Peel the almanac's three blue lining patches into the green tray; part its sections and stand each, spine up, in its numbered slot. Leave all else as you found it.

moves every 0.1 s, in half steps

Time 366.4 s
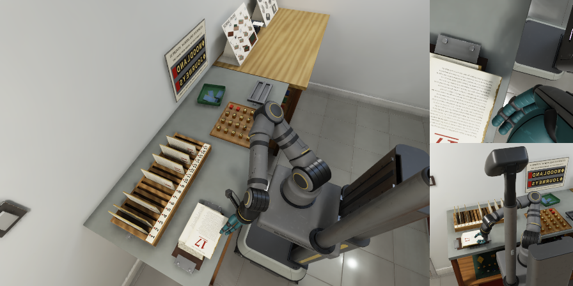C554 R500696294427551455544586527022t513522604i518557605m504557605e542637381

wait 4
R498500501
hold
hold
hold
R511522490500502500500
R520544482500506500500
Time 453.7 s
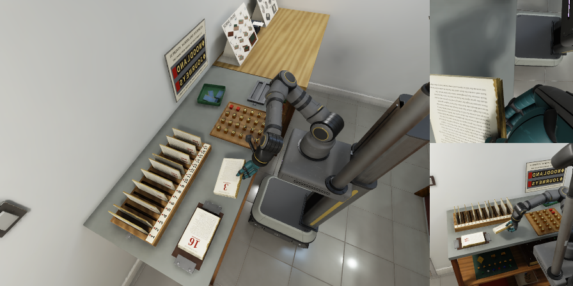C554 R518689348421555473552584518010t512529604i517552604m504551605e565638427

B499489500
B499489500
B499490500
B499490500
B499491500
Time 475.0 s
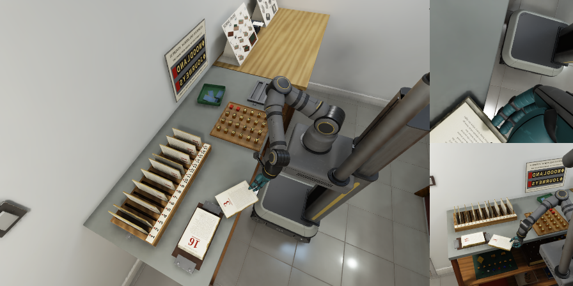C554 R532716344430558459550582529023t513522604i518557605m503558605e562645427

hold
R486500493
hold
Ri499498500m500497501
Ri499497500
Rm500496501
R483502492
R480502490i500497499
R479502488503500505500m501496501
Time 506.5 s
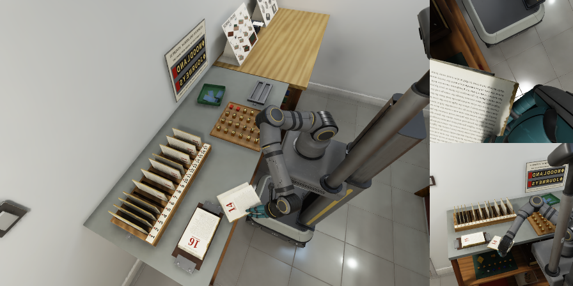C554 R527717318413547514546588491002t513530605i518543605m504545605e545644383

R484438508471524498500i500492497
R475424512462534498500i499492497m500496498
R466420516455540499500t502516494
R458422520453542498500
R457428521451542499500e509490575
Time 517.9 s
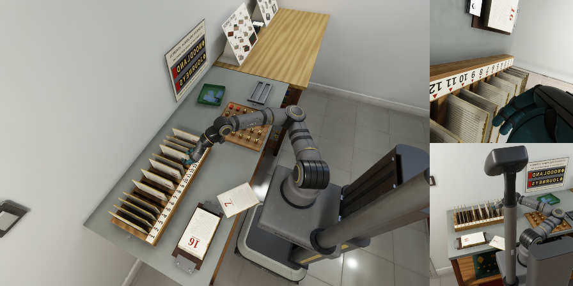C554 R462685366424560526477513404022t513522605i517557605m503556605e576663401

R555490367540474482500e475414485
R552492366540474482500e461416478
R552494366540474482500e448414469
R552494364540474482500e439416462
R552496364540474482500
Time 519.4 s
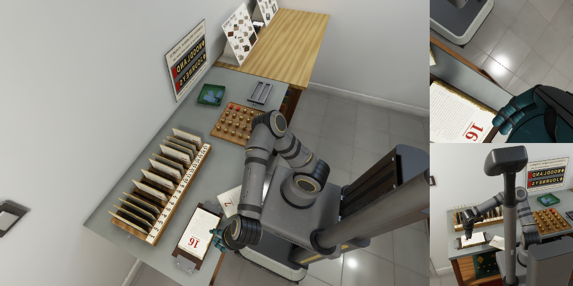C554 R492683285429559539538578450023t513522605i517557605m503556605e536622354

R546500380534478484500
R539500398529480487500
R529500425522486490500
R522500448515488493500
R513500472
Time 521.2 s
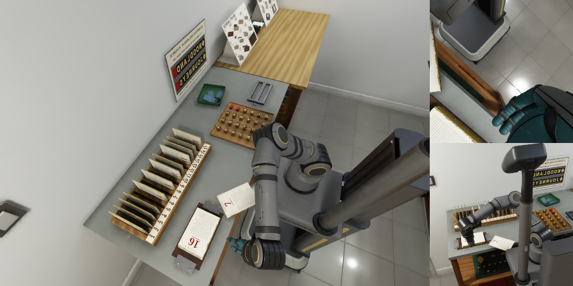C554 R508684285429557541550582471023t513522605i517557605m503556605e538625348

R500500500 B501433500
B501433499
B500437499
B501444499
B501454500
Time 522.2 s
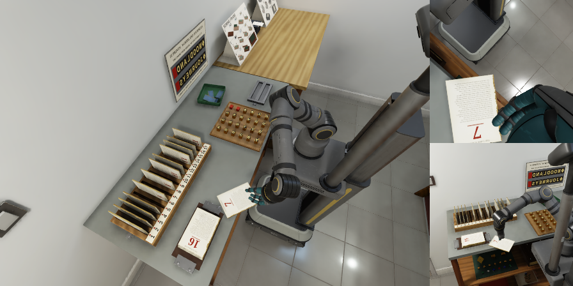C554 R525684324429557542549582471023t513522605i517557605m503556605e555625386

hold
hold
R503514501501492502500
R504534498502484504500
R508562494502472508500
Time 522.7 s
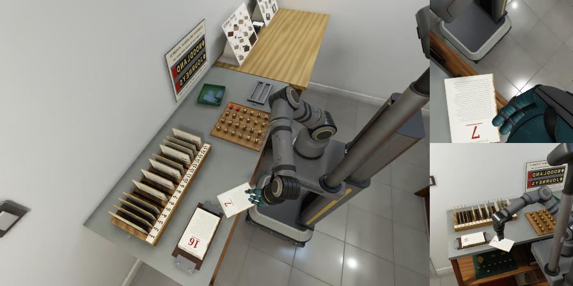C554 R525686323428557540550582473023t513522605i517557605m503556605e555626386

R510582493503464512500
R512596492504458514500
R512600492504456514500
R510588493503460512500
R508570494502468508500e485522492
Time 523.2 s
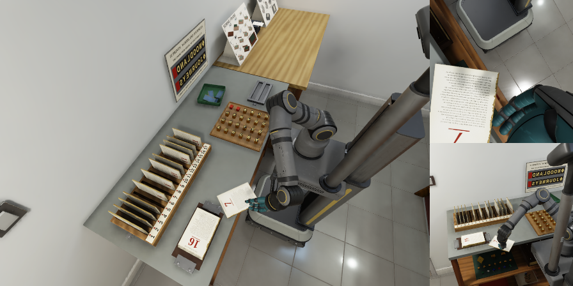C554 R526703321415549520548587488023t513522605i517557605m503556605e553628384

R505542497502480504500
R504522498501490502500
hold
hold
hold
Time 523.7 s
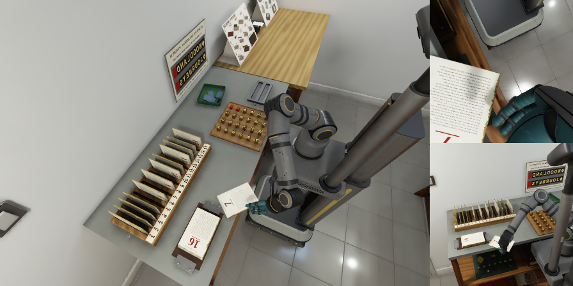C554 R527709320413547513547588493023t513522605i517557605m503556605e551631383

R499498503
hold
hold
R497498504
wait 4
R506520495
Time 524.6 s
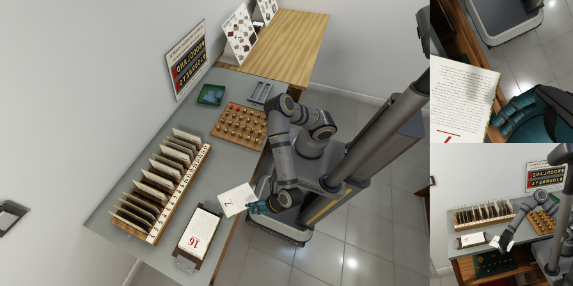C554 R527709320413547513546588493023t513522605i517557605m503556605e551631384

R509540487
R509560487
R503562496
R493550514
R488532530
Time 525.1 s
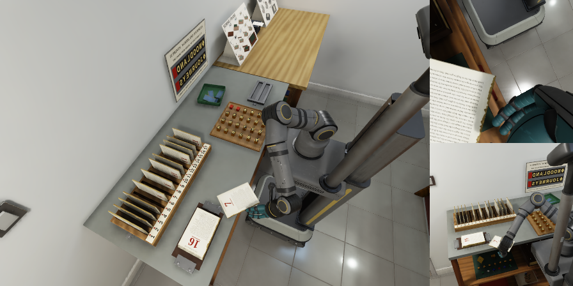C554 R527719319413547513546588493023t513522605i517557605m503556605e549635379

R482516542
R481506544t500504500i500499501m500498501
R487498533t500506500i500497501m500496501
R493492519i500496500m500495500
Rt500505500i500494500m500494500
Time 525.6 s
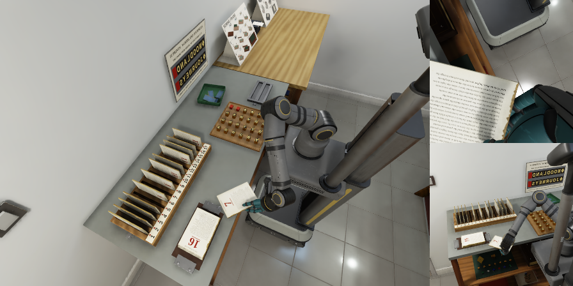C554 R525720325413547513547588493014t513527605i517554606m503552605e549634384

Rt500505500i500494500m500494500
Rt500505500i500494500m500495500
Rt500505500i500493500m500494500
Rt500502500i500498500m500494500
Rt500504499i500497499m501499499
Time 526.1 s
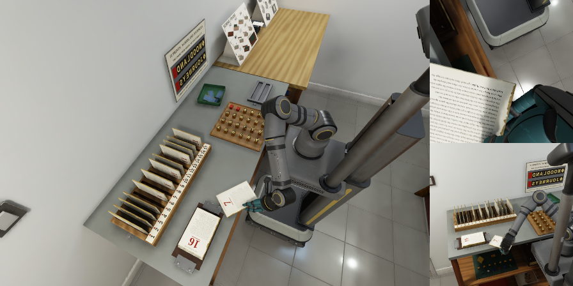C554 R525720325413547513546588493005t513530605i517548606m503545606e549633384

R497490504496504500500t501510496i500494497m501499498
R495472504488510499500t501515494i500491496m501497497
R490448507478520499500t501515494e511478541
R484430508466528498500m500495497
R475420512458536500500t501508497i499495498m500496498
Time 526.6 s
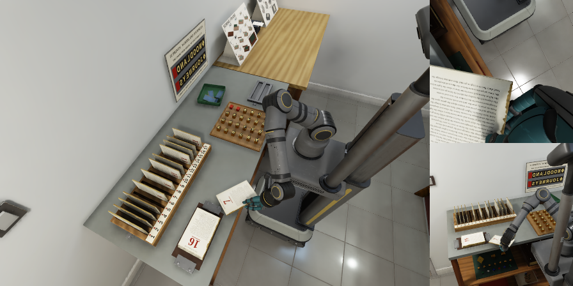C554 R523712326415549516545586477001t513533604i518546605m504546605e551631389

R469420514453540500500
R466422516451542499500m500497499
R464426517451544499500t500510497i500494498
R462430518451544499500t500512496i500493498
R461432520451544499500t500513495i500492497
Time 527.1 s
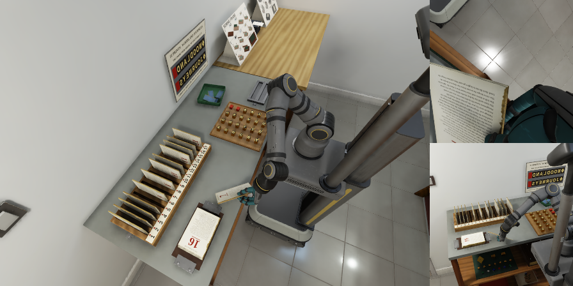C554 R516697329421557523533571438000t514533604i518546605m504545604e556624403

R459436521451542499500m500497499e523492560
R459436521451542499500e524496557
R457438520452542501500i499493497e522498552
R457440520452542501500
R461446520455540499500
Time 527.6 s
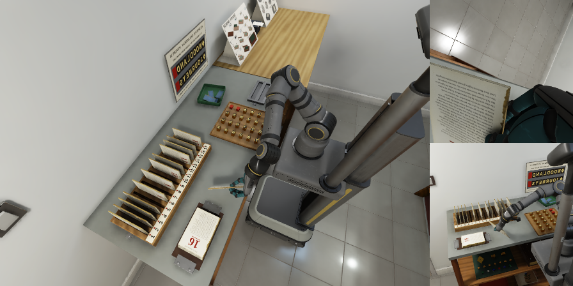C554 R508685332429566525511545412000t514533604i518546605m503545605e561623414

R465454519462534498500
R474462515469528499500
R481472511478520499500
R488482508485514500500
hold
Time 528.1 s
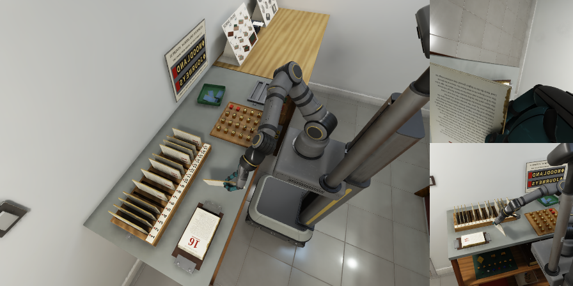C554 R504679335433571524496528404000t514533604i518546605m503545605e565623419

hold
R499498503
hold
hold
B500503500
B500512500
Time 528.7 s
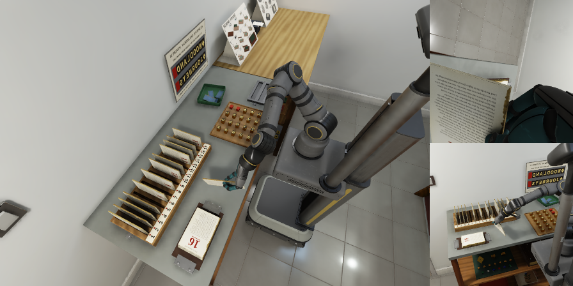C554 R503679335433571523495527404000t514533604i518546605m503545605e565623419

B500526500
B500540499
B499551499
B499559499
B499564500
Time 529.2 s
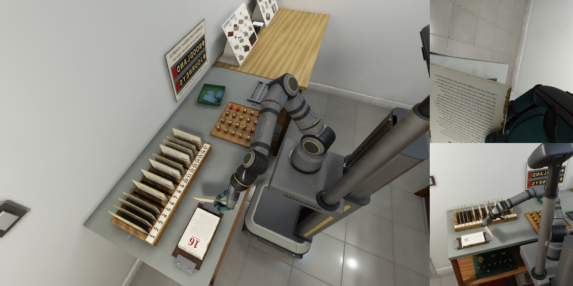C554 R493679313433571524495527404000t513533604i518546605m503545605e556623400

B500567499
B499566499
B499562499
B499554500
B500544500
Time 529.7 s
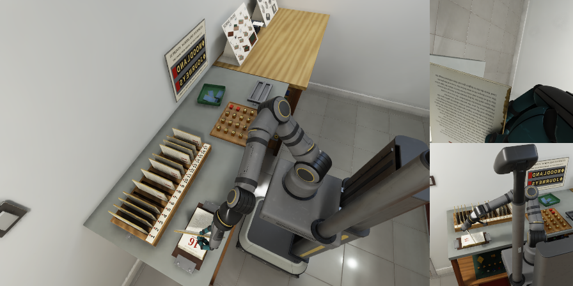C554 R480679285433571524495527404000t513533604i518546605m503545605e543623371

B500532499
B500519499
hold
hold
hold
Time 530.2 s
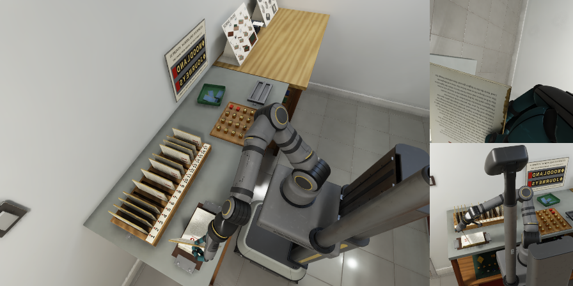C554 R477679280433571524494527404000t513533604i518546605m503545605e539623363

hold
hold
hold
hold
R491498522493506499500
R481498544485512501500
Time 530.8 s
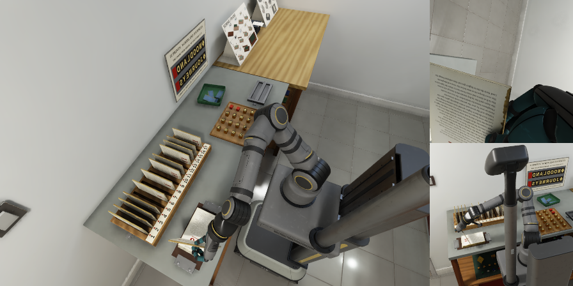C554 R477679280434571524494527404000t513533604i518546605m503545605e539623364

R475498583473522499500
R479496610467528500500
R495494629464530499500
R512492636466530498500
R514488637471526499500
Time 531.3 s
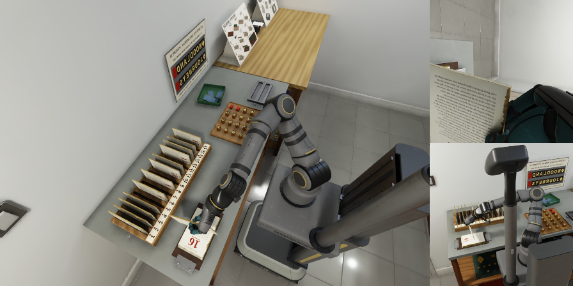C554 R474679299438576520477507403000t513533604i518546605m503545605e551626380

R504488633478520500500e590560588
R466488620485514501500
R430492604491508500500
R399498586
R383502571497502499500
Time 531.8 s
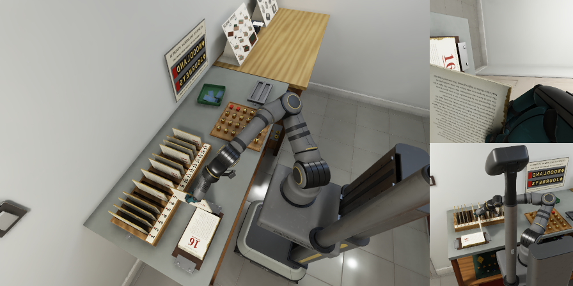C554 R467677322440578517468496405000t513533604i518546605m503545605e560638392

R378504565
R374506562
R374506560
R374508557
R389510551
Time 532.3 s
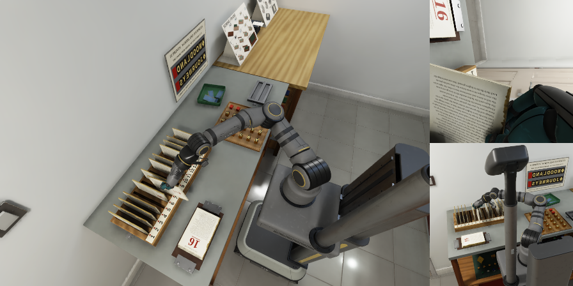C554 R443678335440579516468495405000t513533604i518546605m503545605e546648390

R407508542
R431506533
R451502523
R473500513
R487498506
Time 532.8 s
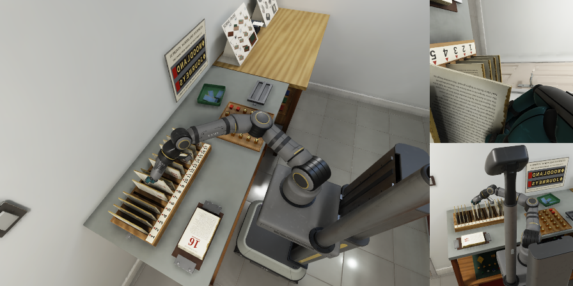C554 R428680341440579516468495405000t513533604i518546605m503545605e536653384

hold
hold
hold
hold
hold
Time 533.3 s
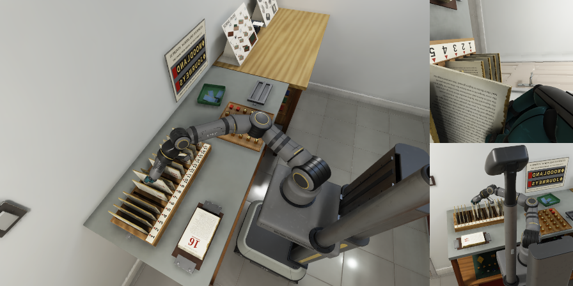C554 R428680342440578517468495406000t513533604i518546605m503545605e536653384

R503498501t502513495i499494498
R504498500
hold
hold
hold
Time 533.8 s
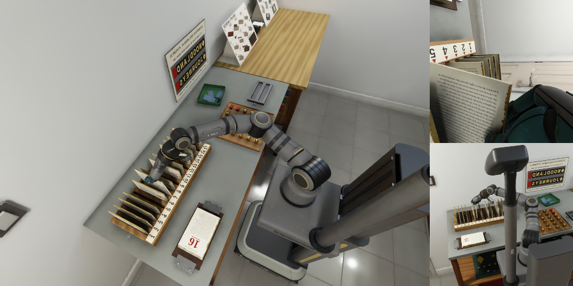C554 R428680341440578517468495406000t514533604i517547605m503545605e536653384

R498502505503490507500
R496506506508482512500
R495512509508482512500
R494516507505488506500
R492524506
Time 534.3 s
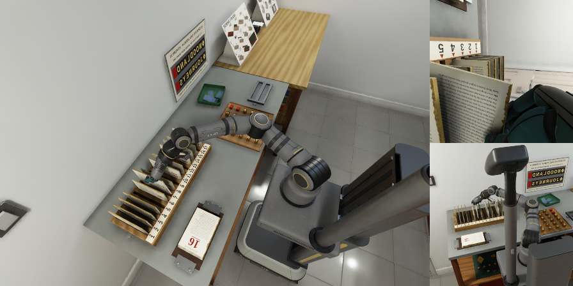C554 R427681342435574514476497403000t514533604i517547605m503545605e536656385

R489530505501498502500
R489532505503500505500e496524502
R494530505504500509500
R501530502506500513500t500512495i500492497
R510532498507500514500t500510496i500493497
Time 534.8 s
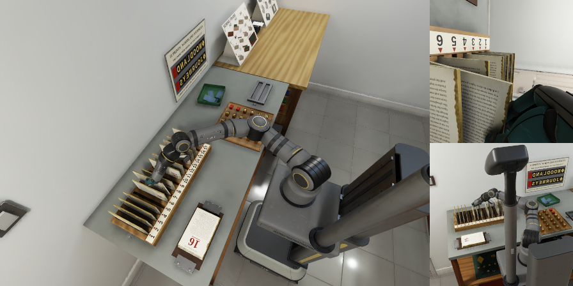C554 R426687343432571515477499403000t514533604i517547605m503545605e536660385

R517540494508500516500t499508497i500495498m500498499
R520542491508500516500
R519534493506500513500
hold
hold
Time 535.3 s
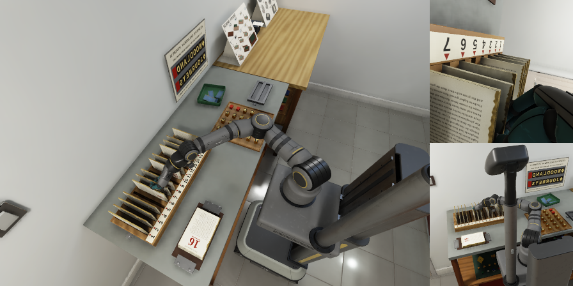C554 R428694342425564519476501403001t513533604i518547605m503546605e540661389

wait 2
Rt500506498i500496499
R502498499t500502500i500499500m500499500
Rt500499500i500501500m500501500
R504494498t500499500i500501500m500502500
R508486498t500498500i500502500m500502500
R515472495502498499500t500501500i500499500m500499500
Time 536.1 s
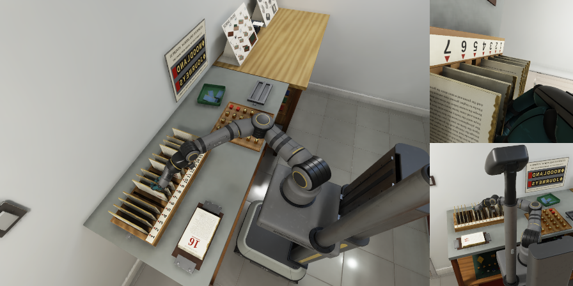C554 R429694342425564519476501403005t513531604i518549605m503547605e540661389

R535458486511486499500t500498500i500502500m500502500
R560450476521472499500t500492500i500508500m500509500
R587452465535456499500
R605462459546444498500t499493500
R615476454552436497500e531478514
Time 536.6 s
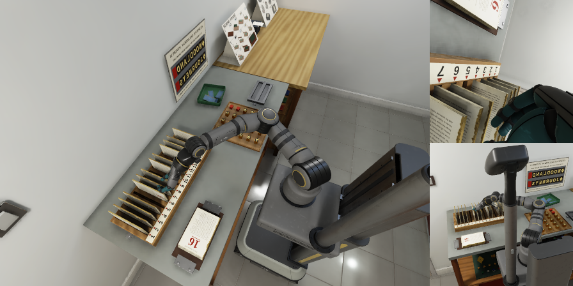C554 R441685337422561514495516401020t513524604i518556605m503555605e546656392

R617488453554434497500e528480511
R616500456556432496500e520480506
R614506457556432496500e517476503
R613514458556432496500
R613520458556432496500
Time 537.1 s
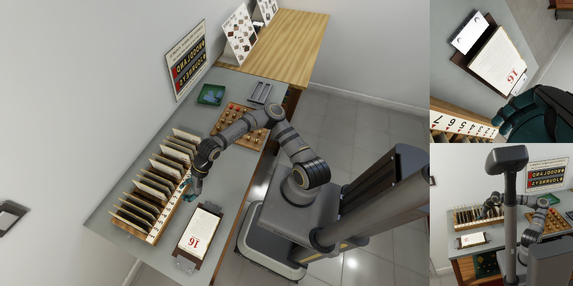C554 R464685327420560500537551422022t513522604i518557605m503556605e550651394

R611528458556432496500
R608536457556432496500
R606546458556432496500
R603558460556432496500e481474478
R595576462553434495500
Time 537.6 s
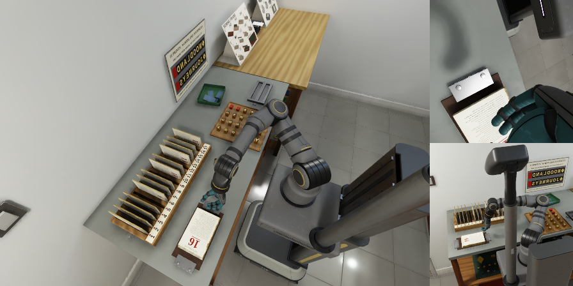C554 R485692318424564488564571471022t513522604i518557605m503556605e550644391

R583590465549440497500
R560590472539454497500
R534580479526468499500
R515558489514482498500
R502540495
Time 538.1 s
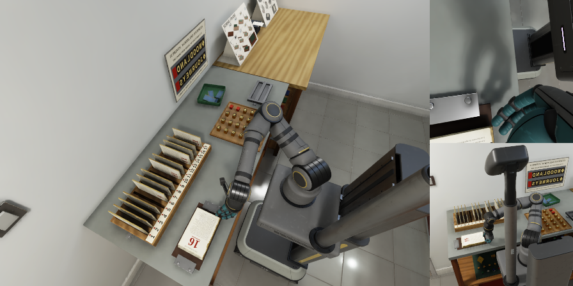C554 R497709312430569482568572511022t513522604i518557605m503556605e543641385

R497522499502496499500
hold
hold
R500500500500500500500
hold
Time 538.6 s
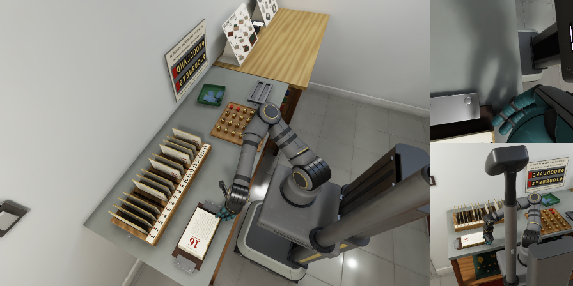C554 R497712312431569481568572513022t513522604i518557605m503556605e542642384

hold
R492500502497500499500
R485502501493500499500
R479502499
R480502496497500499500
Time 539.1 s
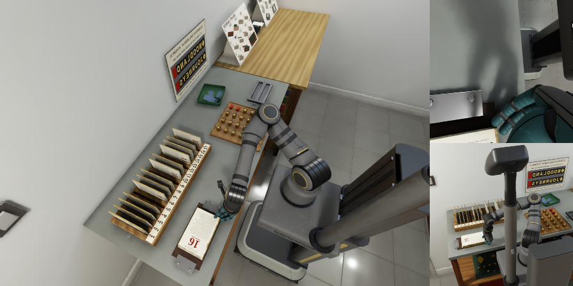C554 R495712311431569480569572511022t513522604i518557605m503557605e541643384

R488500493508500503500
R489500492520500504500
R490500489528500507500e463476451
R490500487533500509500e458474440
R490500487538500511500i499498499m501497500
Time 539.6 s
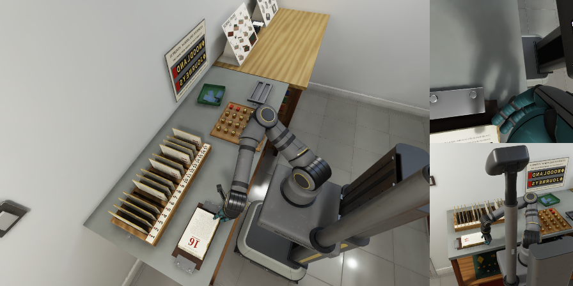C554 R494712310430570488568571520024t513522604i518558606m503558605e536640378

R491500486544500513500
R490502485549500514500i499496499
R493502486549500514500m501496500
R501500488541500512500i499495499
R509498496527500509500i498494499m501496501
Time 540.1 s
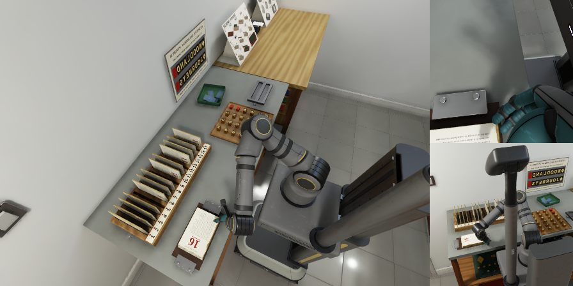C554 R495712308425566509563566542025t512522604i519560606m503558605e528634361

R513492505507500506500i498493499
R516488510491500500500i498493499
R511488510486500498500i499494499
Ri500497500m499501500
Ri501502501m499502500
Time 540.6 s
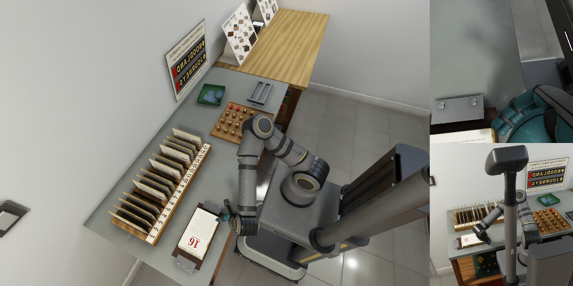C554 R497710309424565509562567541019t512522604i517552605m504554606e530632362

Ri501504501
hold
hold
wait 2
R502500504
hold
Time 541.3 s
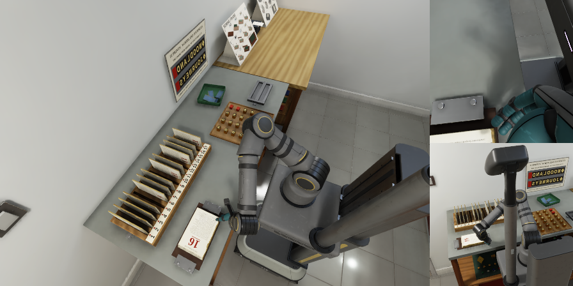C554 R497710309424565508562567541022t512522604i518556606m503556606e530632362

hold
R499500503
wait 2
R500502504485500496500
R500502509471500494500e522520560
R498504514458502491500
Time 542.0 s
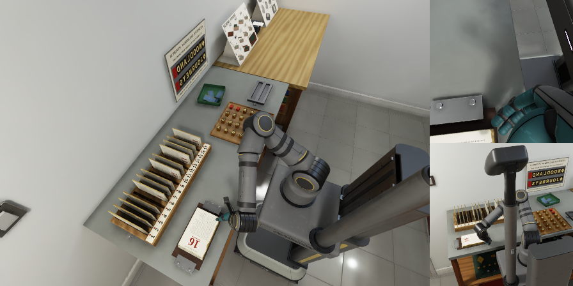C554 R497711310425566505563568537022t512522604i518556606m503556606e531633366

R496502515453500489500
R496504515453500489500
R494502512453500489500
R489502510461500492500
R483502506471500494500
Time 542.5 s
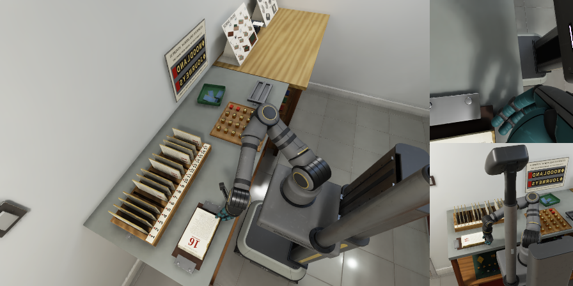C554 R496712311430570483568572514022t512522604i518556606m503556606e540641383

R480504500
R483504497495500498500
R488502493512500503500
R489502490528500507500
R490502487538500511500m501499500
